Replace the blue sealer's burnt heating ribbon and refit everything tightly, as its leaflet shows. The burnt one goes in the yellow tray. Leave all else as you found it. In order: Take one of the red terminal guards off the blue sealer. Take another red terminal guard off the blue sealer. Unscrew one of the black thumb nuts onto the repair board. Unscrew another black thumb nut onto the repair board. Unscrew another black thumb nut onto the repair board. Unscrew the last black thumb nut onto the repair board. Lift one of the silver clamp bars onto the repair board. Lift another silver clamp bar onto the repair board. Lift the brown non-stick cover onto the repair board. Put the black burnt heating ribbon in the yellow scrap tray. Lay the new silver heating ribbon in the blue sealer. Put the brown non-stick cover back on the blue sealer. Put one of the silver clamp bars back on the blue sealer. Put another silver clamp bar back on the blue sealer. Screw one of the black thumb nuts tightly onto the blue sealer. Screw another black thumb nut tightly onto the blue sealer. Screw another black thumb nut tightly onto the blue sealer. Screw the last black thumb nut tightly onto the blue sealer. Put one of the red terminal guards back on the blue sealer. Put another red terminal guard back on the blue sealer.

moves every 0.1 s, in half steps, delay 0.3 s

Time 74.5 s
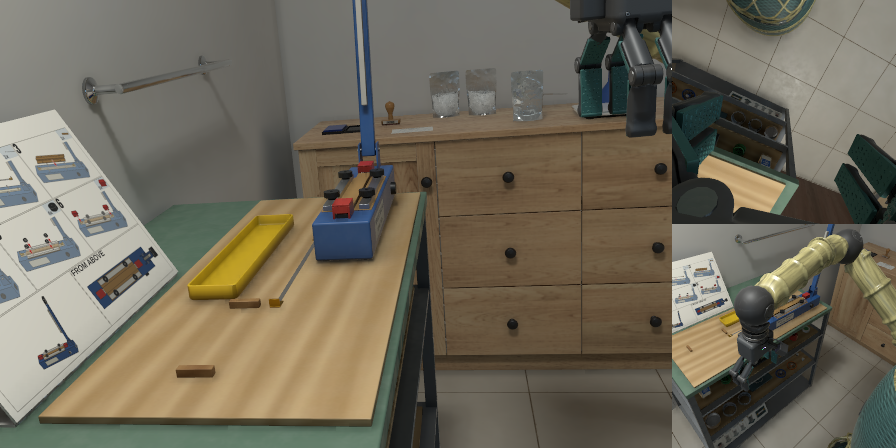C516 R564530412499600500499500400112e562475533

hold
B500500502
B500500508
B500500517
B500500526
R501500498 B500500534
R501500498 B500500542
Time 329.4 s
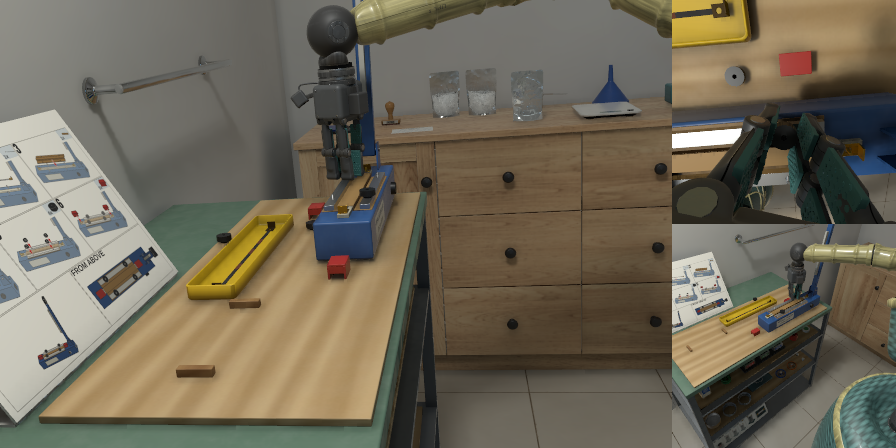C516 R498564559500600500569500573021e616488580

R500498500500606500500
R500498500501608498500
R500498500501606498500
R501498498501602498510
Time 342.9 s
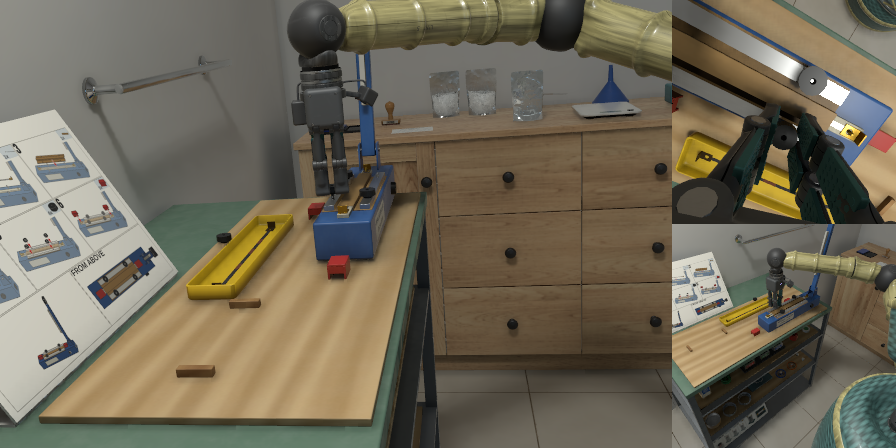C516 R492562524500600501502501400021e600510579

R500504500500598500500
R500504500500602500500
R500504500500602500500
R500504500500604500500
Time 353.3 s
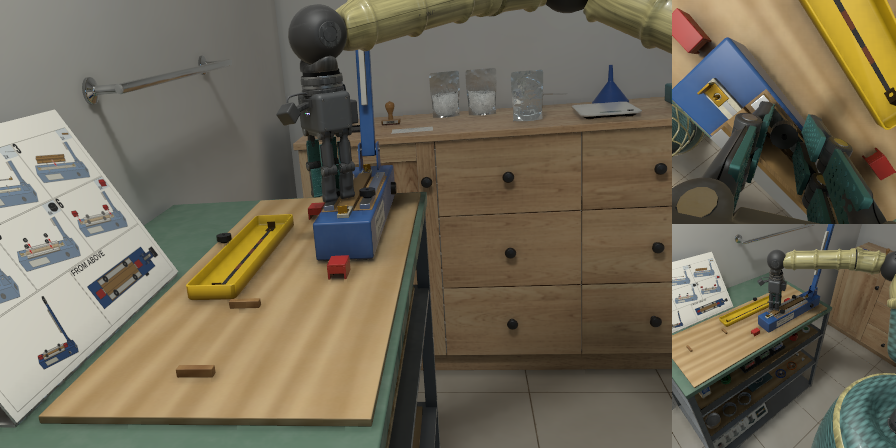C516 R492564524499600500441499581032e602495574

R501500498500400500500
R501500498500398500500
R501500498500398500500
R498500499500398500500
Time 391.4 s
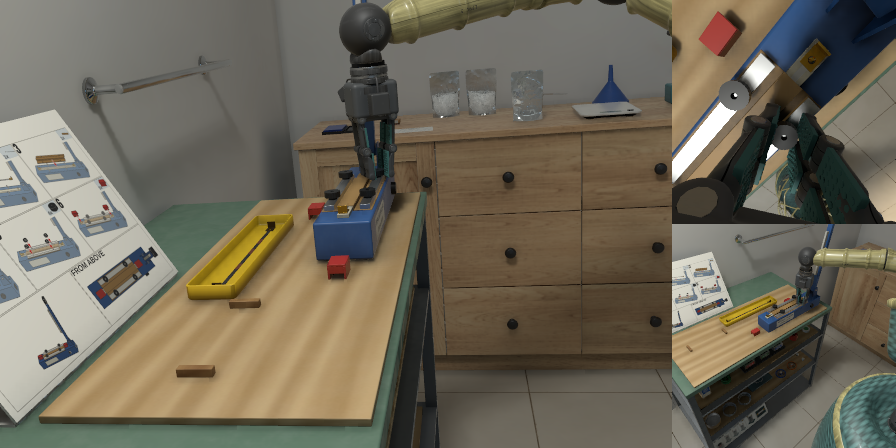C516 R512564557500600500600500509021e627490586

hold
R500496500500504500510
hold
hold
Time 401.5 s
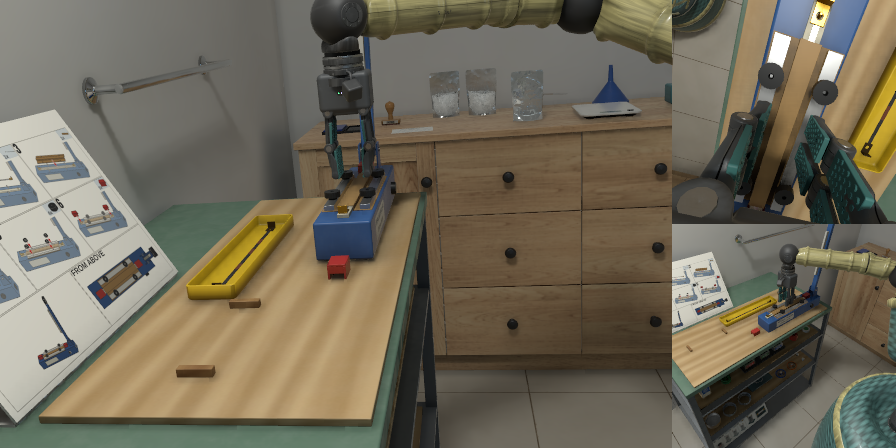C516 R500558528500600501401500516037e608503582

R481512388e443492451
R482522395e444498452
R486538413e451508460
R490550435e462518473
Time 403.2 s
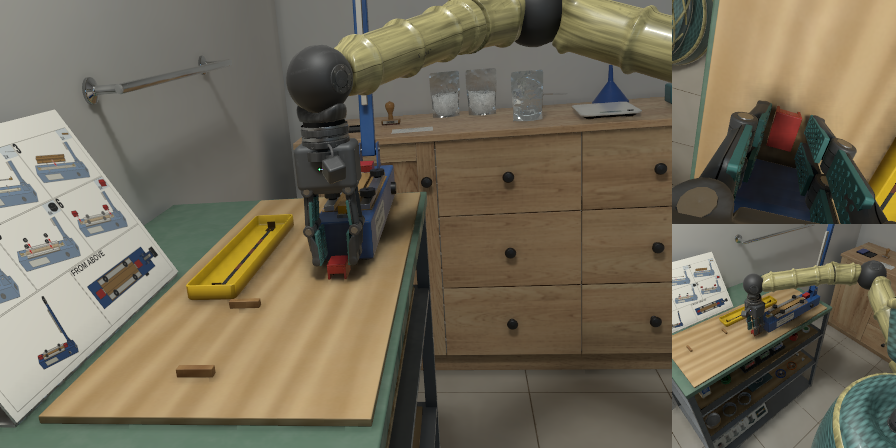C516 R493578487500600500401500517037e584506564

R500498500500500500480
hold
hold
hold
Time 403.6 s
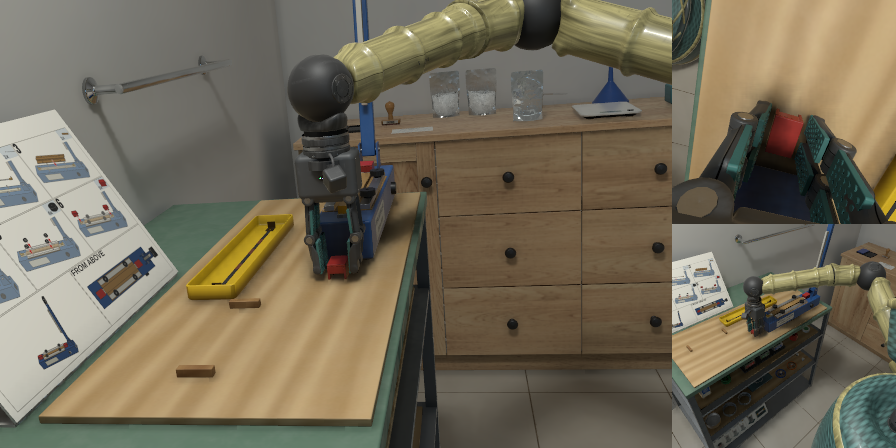C516 R493580487500600500401500517037e584507564

hold
hold
R501486498
R501468498
R500442500
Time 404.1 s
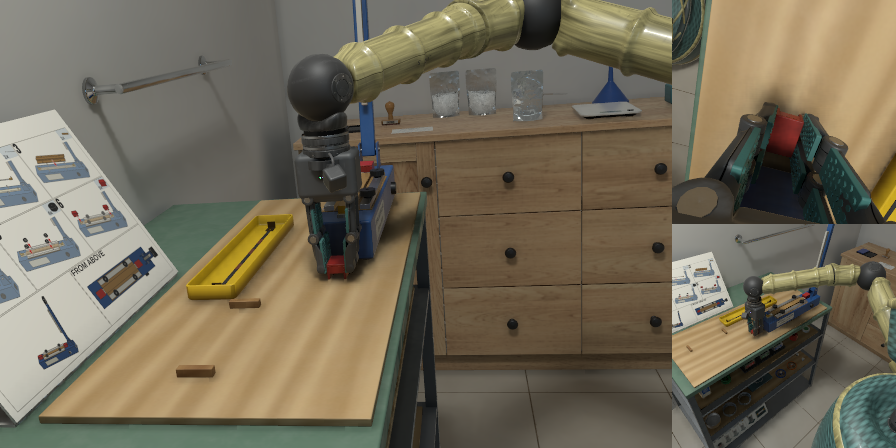C516 R493580487500600500401500517025e584507564

R501422503
R504410518
R507418538
R511446567
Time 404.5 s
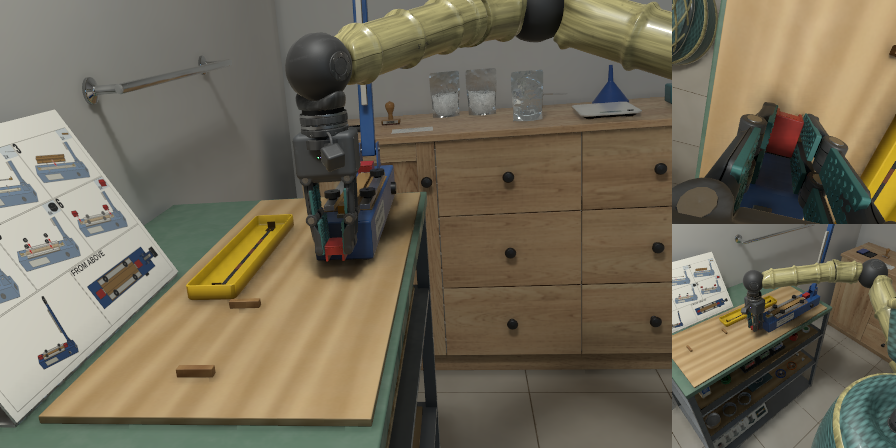C516 R493571487500600500401500517025e585504564

R514480587
R512504575e535518540
R508514548
R503512520
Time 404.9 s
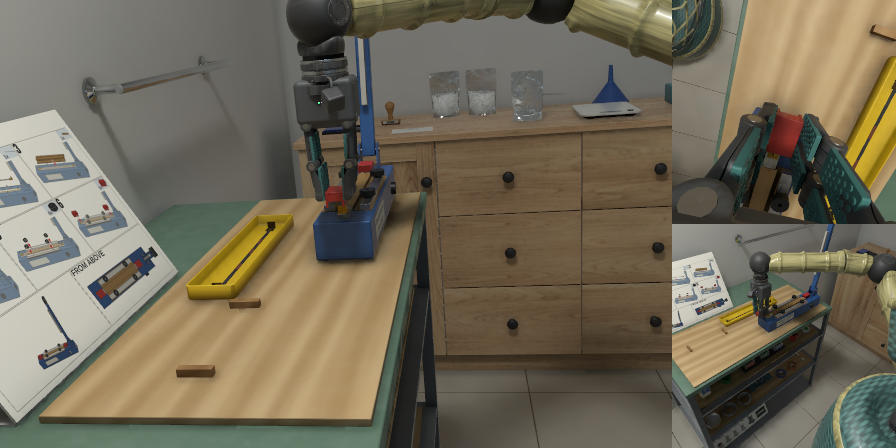C516 R495556501500600500401500517025e594498570

hold
R501500498
hold
hold
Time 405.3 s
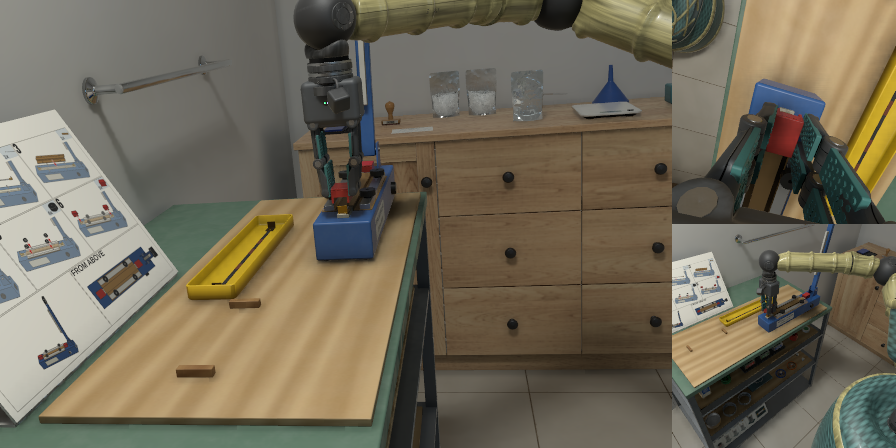C516 R496558507500600500401500517025e597501573

R501506498
R501514498
R500520500
R500522500500498500500
R500520500
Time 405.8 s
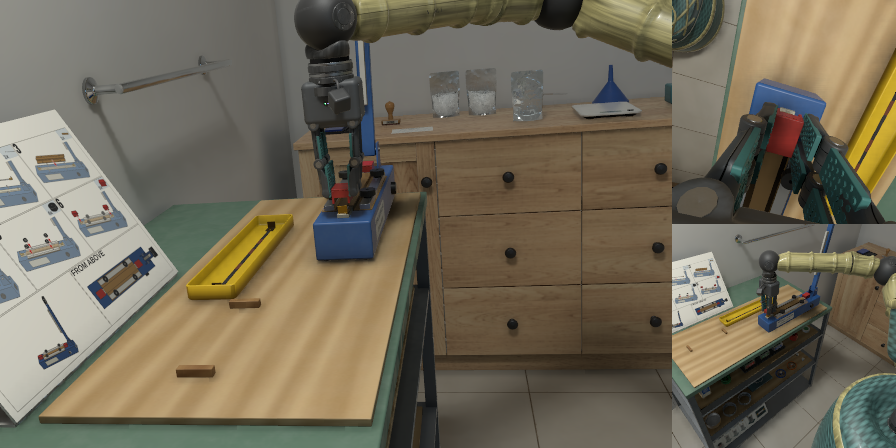C516 R497559507500600500401500517025e597501573

R498516499500500500500
R499514497
R501514498
R500520500
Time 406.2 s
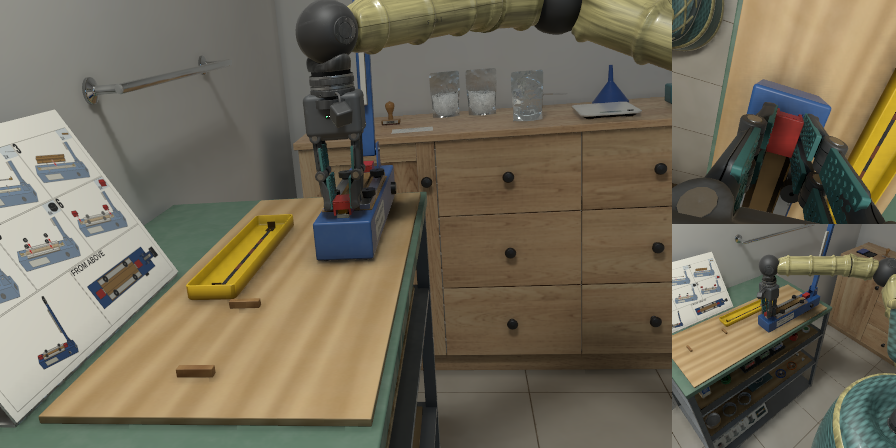C516 R496564507500600500401500516025e597503574

R500524500
R500524500
R500522500
R500514500
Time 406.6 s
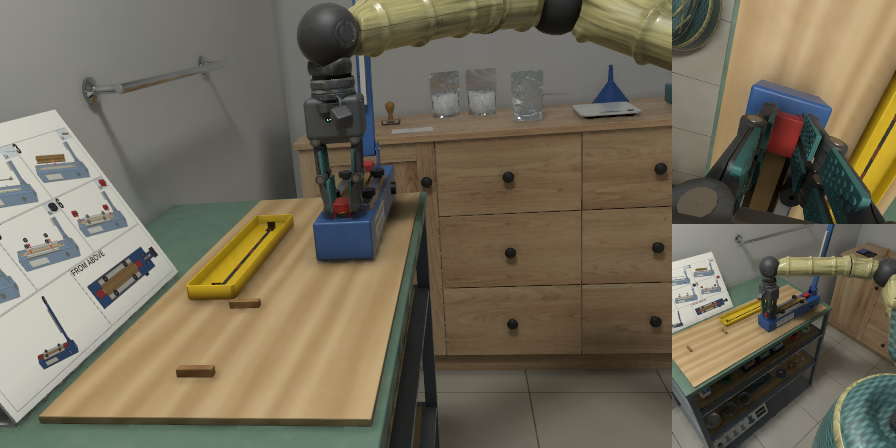C516 R496564507500600500401499517025e597503574

R500506500
R500500500
R500496500
R500494500
hold
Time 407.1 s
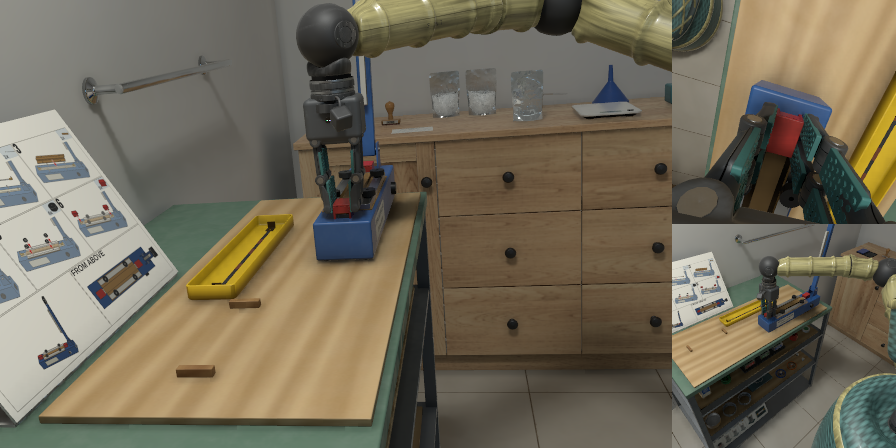C516 R496564507500600500401500517025e597503574

hold
R500496500500500500510
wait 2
R501502498
hold
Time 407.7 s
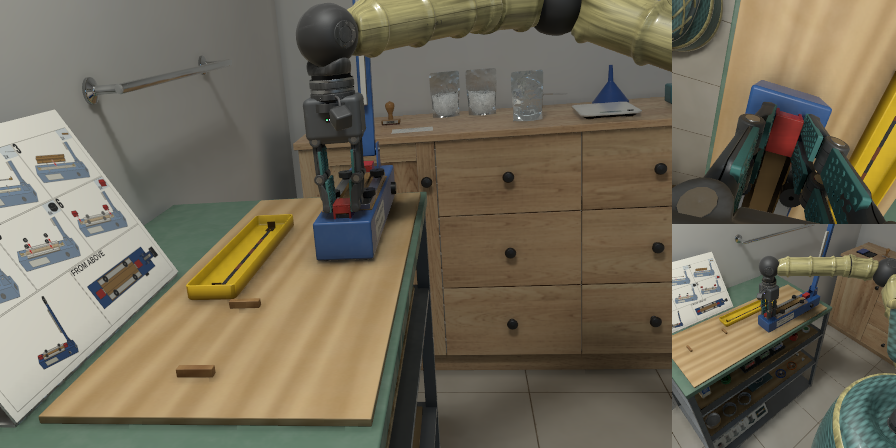C516 R496564507500600500401500517034e597503574

hold
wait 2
R500478500
R501456498
R506440485
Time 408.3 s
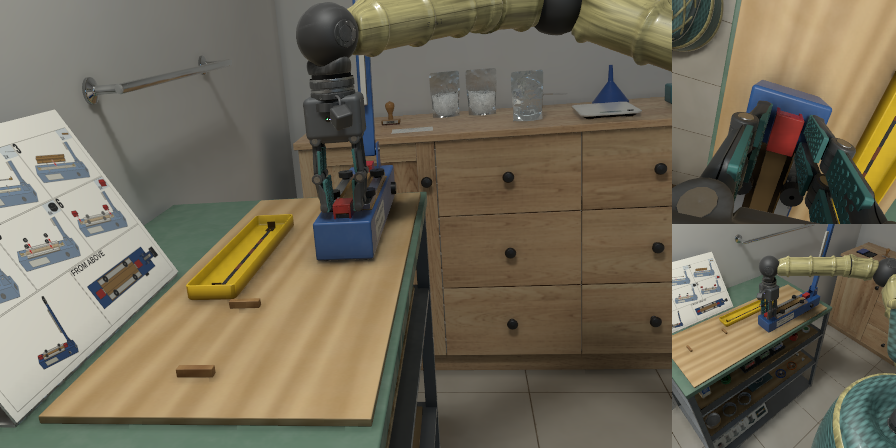C516 R497564507500600500401500517036e597503574

R513434468500500500535
R520426450
R526424439
R524440447
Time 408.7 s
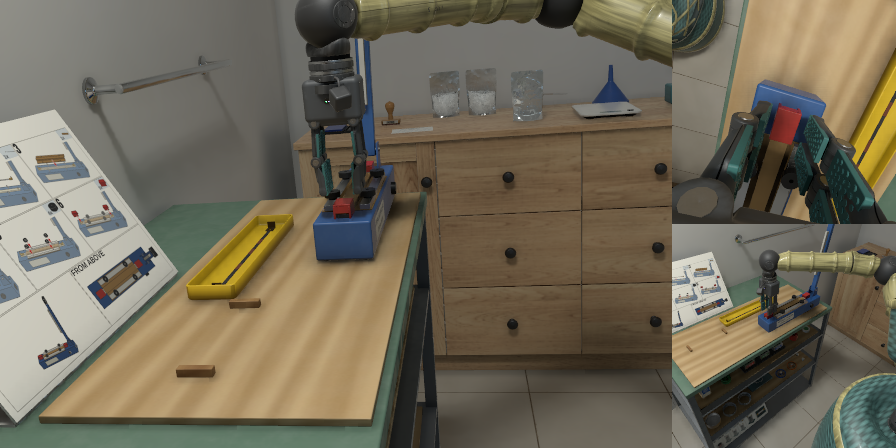C516 R497554505500600500401500517036e598497572

R516460461
R508482481501500498500
hold
R500498500500500500500
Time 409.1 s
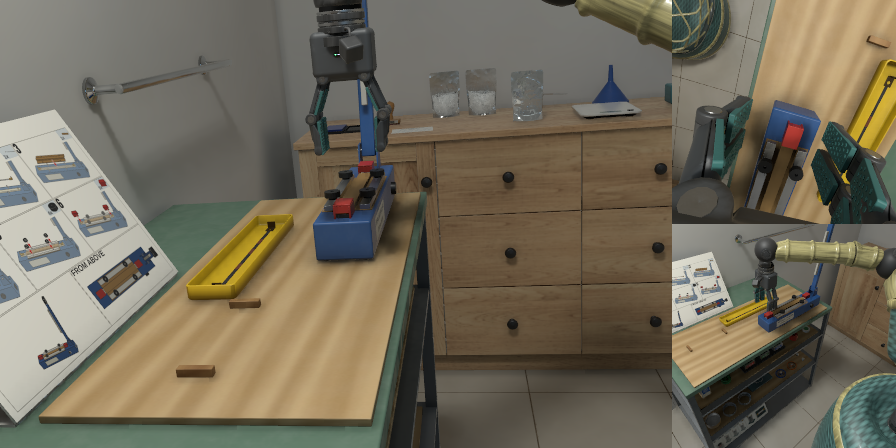C516 R502540494499600500401499517071e598489567

hold
R500500500
hold
hold
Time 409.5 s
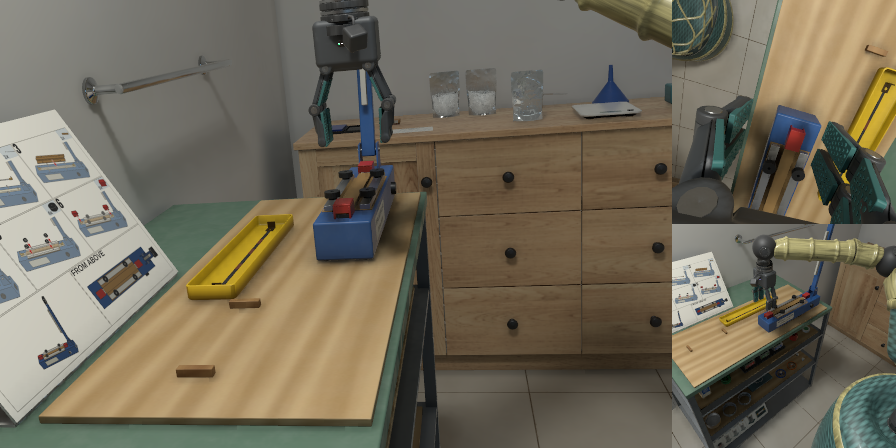C516 R503538492500600501401500517071e598488566

hold
hold
hold
hold
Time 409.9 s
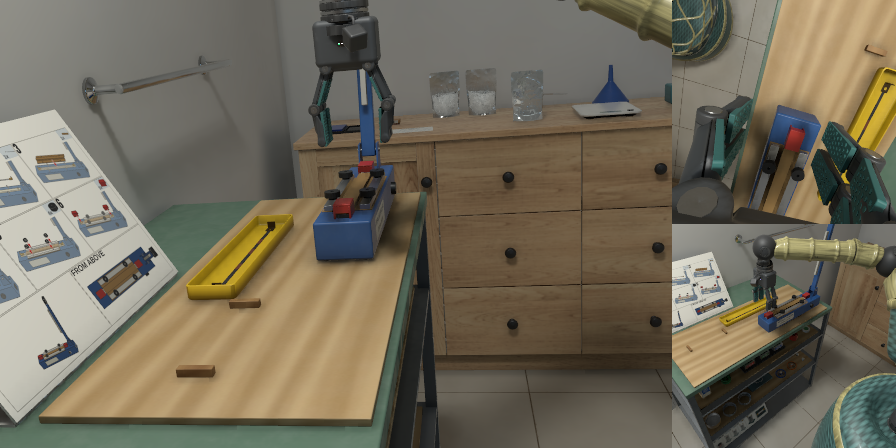C516 R503538492500600501401500517071e598488567

hold
hold
hold
hold
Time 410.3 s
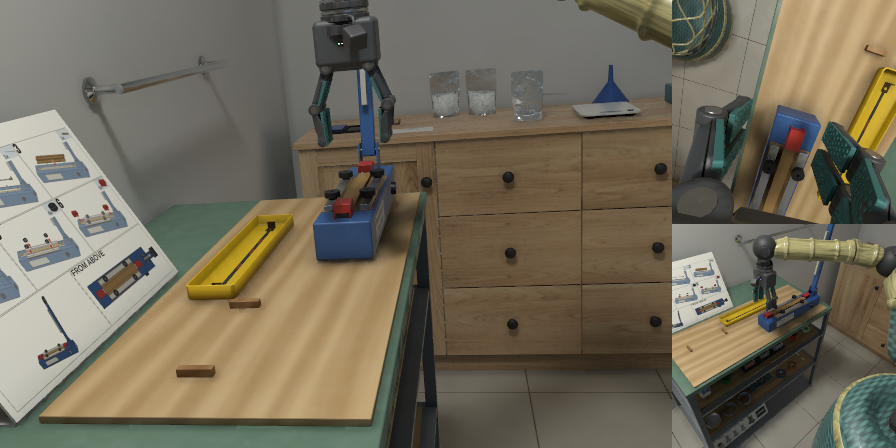C516 R503538492500600501401500517071e598488567

done
